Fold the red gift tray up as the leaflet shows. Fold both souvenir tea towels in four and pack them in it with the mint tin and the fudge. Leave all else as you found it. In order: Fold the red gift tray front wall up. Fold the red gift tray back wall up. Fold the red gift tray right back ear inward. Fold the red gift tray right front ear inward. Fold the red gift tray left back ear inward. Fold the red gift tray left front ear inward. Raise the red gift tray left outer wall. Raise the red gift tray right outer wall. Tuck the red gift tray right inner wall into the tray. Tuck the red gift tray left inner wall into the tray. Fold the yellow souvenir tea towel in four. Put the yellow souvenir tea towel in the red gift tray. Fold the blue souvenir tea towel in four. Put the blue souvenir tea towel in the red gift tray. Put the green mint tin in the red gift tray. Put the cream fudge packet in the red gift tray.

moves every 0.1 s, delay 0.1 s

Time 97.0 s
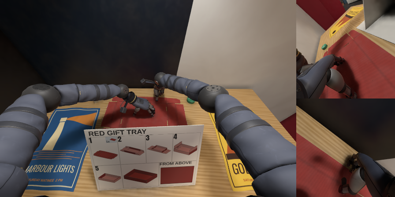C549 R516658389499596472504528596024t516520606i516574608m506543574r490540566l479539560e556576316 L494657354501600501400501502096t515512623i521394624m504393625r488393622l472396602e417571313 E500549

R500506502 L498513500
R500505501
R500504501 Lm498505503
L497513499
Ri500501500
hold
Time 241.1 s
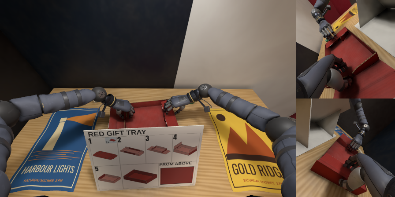C549 R536647350472596498404472490043t515519624i521574626m503579628r488575622l473577610e609587291 L468652346500600500401500488028t515474624i521431625m504432625r488430621l473429610e391572296 E500549

Rm501496499 L501500479e491492494
Rm501495499 L502499479
L501499479
Rt501501500i500501500m501494499 L501500480
Rm501493498 L501500488
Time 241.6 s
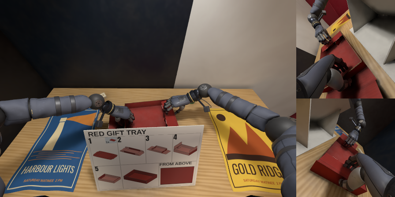C549 R535647350472596498404472490043t515519624i521574625m504579627r488575622l473577610e608587291 L468651333500600500401500488028t515475624i521431625m504432625r487431622l473429610e385569292 E500549

Rm500492498 L501500496
hold
Ri499500500m500492499
hold
Rt501502500m500492499
Rm500491499 L500501501
Ri501500500m500491498
Rm501490498 L501501501
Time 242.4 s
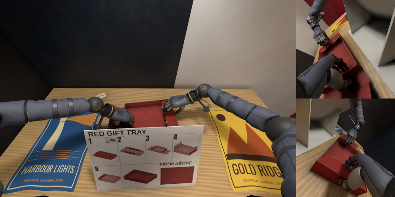C549 R535647350473596498404473490043t515518625i520575625m504577626r488575622l473577610e609587292 L469651330500600500401500488028t515475624i521431625m504432625r487431622l473429610e385569291 E500549

Rt501503499
Rm501490498
Rt501504499
Rt500505500i500498500m500497500r500495500l500495500 Lt500496500i500503500m500505500r500506500l500505500
Rt501510499i500495500
Rt501516497i499492498m500496499 Li500503500m500505500r500506500l500505500
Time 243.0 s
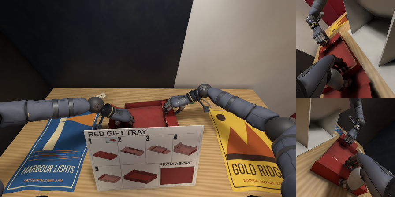C549 R535647350473596498404473490043t515518624i521575625m504576625r488574622l472576610e609587291 L469652331500600500401500488027t515474624i521432625m504432625r487432622l473430610e385569292 E500549

Ri499492498 L500500501t500497500i500503500m500505500r500506500l500506500
Rt501513498r500499500 Lt500497500i500503500m500505500r500506500l500506500
Rt501511498i500493499 Li500503500m500505500r500506500l500506500
Lt500497500i500503500m500505500r500506500l500506500
Lt500497500i500504500m500505500r500506500l500506500
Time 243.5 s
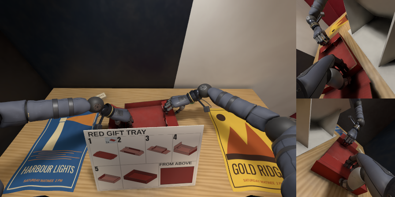C549 R536647350473596498404473490041t515520624i521575625m504578625r488570622l472572610e608587291 L469651331500600500401500488015t515469624i521437625m504441625r487442622l472439610e385569292 E500549

Lt500496500m500505500r500506500l500506500
Lt500496500i500504500m500505499
Rt501510499 Lt500496500i500504500m500504499
Rm500495500 Lt500496500i500504500m500503500
Rt501509499 Lt500496500i500504500m499500500
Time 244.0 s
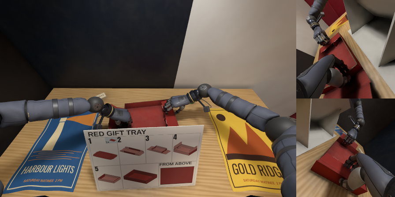C549 R536647350473596498404473490041t515521624i521575625m504578625r488570622l472572610e608587291 L469651331500600500401500488004t515464624i521442625m504448625r487448622l472447610e385569292 E500549

Ri500494500 Lt500501500i500504500
Rt501507499i500495500m500496500 Li500504501
Rt501505499i500496500 Lt500498499i500502500r500502499l500502500
Rt501504499i500497499m500497499 Lt501489497i500503498m501503499l500501500
Rt501502500 Lt502481494i499507496m501505498r501504498
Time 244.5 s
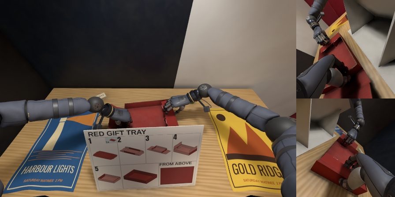C549 R536647350473596498404473490041t515520624i521575626m504578626r488570622l472572610e608587291 L469651331500600500401500488002t515464624i521447627m503447625r487449622l472447610e385569292 E500549

Ri500498500 Lt502477491i499509494m501506497r501504498l501502499
Rt501504500i500497500m500497500 Lt502479492r501505498
Rt501509499i500495500m500496500 Lm500507497
Rt501508499 Li500509497l500501500
Rt501507499 Li500508497
Rt501505499i500496500m500497500
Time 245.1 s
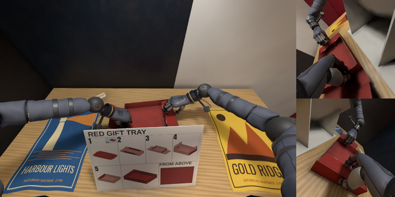C549 R536647350473596498404473490041t515520624i521574625m504577625r488570622l472572610e608587291 L469652331500600500401500488000t515461624i521448625m503448625r487449622l473450609e385569292 E500549

Rt500503500i500497500
R501504500t500502500i500498500
R501502500m500498500
R501500500t500502500
R502498500t500501500 L500499500
R502496500i500499500 L500498499
R501495500
R500496499 L501499500
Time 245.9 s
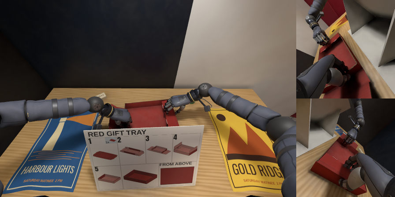C549 R536646350474596498404473490042t514519625i521574626m504576626r488570622l472572610e609586291 L469651330500600500401500488000t516461624i522448625m503449625r487450622l473450609e385569291 E500549

hold
hold
L500500500
R500501500
R500502500
R500505500
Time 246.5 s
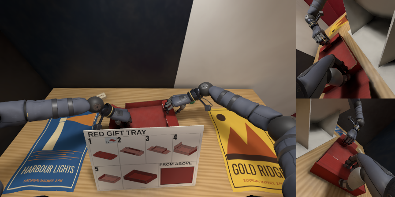C549 R536645350474596498404474490042t514518625i521574626m504576625r488570622l472572610e610585291 L469651330500600500401500488000t516461624i522448625m503449625r487450622l473450609e385568291 E500549

R501508500
R501509500 Lt501479491i499507497
R501509500
R501509500
R501509500e498500502
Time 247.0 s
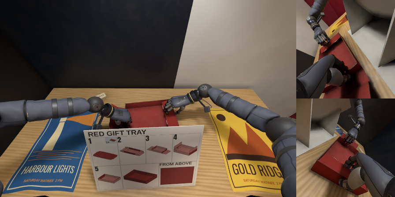C549 R536648350474596498404473490041t515519625i521574626m504576625r488570622l472572610e609587291 L469651330500600500401500488000t516461624i521447625m503449625r487450622l473450609e385568291 E500549

R501509500
R501508500
hold
Lm501507496
hold
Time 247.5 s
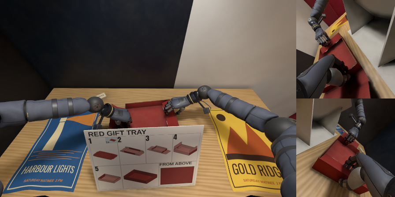C549 R537650350473596498404473490040t515520625i521573626m504575625r488570622l472572610e608587291 L469651330500600500401500488000t516461624i521447625m504449625r487450622l473450609e385569291 E500549

hold
R502505500t501507498i500496499m500498499
R502506500
R503507500
R503506500t500506499i500496499m500498500l500498500
R503506500m500498500r500498500
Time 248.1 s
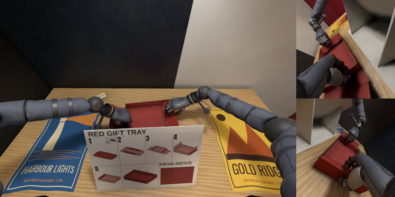C549 R537651350473596498404473490036t515523623i521573625m504574625r488571622l472572610e608588291 L469651330500600500401500488000t516461624i521447625m504449625r487451622l473450609e385569291 E500549

R503506500t500504500
R504506501i500495500
R504506501
R504506500
R504506500m500498500r500497499
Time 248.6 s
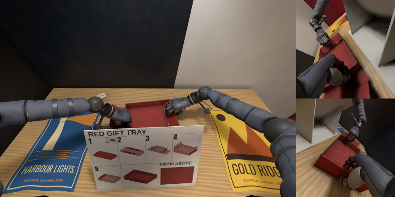C549 R538652350473596498404473490032t515526623i521572625m504573625r488570622l472570610e608588291 L469651330500600500401500488000t516461624i521447625m504449625r487451621l473450609e385569291 E500549

R504506500
R504506500
R504506500t500502500i500495499m500498500l500498500
R504506500t501503500r500500501
Rt501504500m500498500
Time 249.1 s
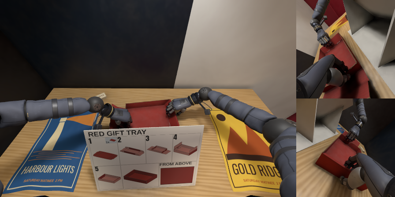C549 R539653350473596498404473490028t515528623i521570625m504571625r488569621l472569610e608589291 L469651330500600500401500488000t516460624i521447625m504449625r487451621l473450609e385569291 E500549

Rt500505499i500495499m500498500l500499500
Rt500505499i500494499m500497500r500498499l500498500 Lt500479491i499507497
Rt500506498i500493499m500496499r500497499
Rt501507498i500493499
R502502500t501508498i500493499m500497499
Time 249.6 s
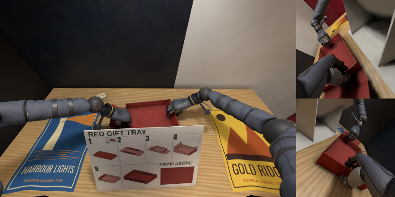C549 R540654350473596498404473490023t515531623i521568625m504569625r488569621l472567610e607589291 L469651330500600500401500488000t515460624i521447625m504449625r487451621l473450609e385568291 E500549

Rt501508498i500493499m500497500l500499500
Rt501509498i500492499m500497500r500498500
Rt501510497i499491498m500496499l500498500
Rt501512497i499490498m500495499
R500502500500500497500t501513496i499490497r500498499l501498499 Lm501508495
R500502500501500493500t501515496i500489497m500495499r500497499l501497499
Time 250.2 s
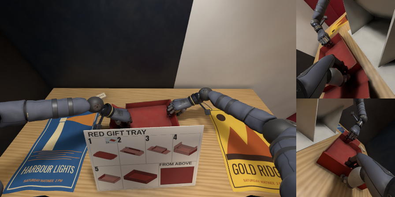C549 R540654350474596498404474490019t515533623i521566625m504567625r488567622l472566610e607589291 L469651330500600500401500488000t515460624i521447625m504449625r487451621l473450609e385568291 E500549

R500503500501500492500t502516495i500488497m500494499
R501504500501501491500t502518494i500488497m501494498r500498500l500499500
R501505500500501491500 Li499506498
R501506500500500491500t502520492i499487496
R501507500500500490500t502521492r500498500l500499500
